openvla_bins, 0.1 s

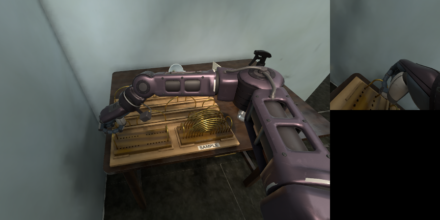R -167 74 493, -15 75 64, -97 2 -25, 0, tips 15 33 90, 16 44 91, 6 38 53, -8 35 47, -18 35 43. Base. Head -12 46. Camera 1243, 0 -70 -72

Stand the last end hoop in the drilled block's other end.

127 129 129 128 128 128 0 128 128 128 128 128 128 128 128 128 128 128 128 128 128 128 128 128 128 128 128
